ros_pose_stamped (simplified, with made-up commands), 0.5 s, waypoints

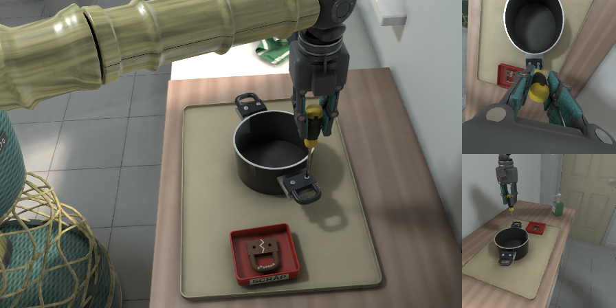R 862 -48 235, 0 0 -100, 97 25 0, 27. Camera 845 -688 836, -13 67 -73, 99 14 -5
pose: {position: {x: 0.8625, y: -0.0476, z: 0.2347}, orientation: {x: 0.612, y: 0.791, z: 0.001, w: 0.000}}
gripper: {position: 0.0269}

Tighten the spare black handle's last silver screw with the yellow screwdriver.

pose: {position: {x: 0.8604, y: -0.0457, z: 0.2400}, orientation: {x: 0.231, y: 0.973, z: -0.001, w: 0.004}}
gripper: {position: 0.0175}
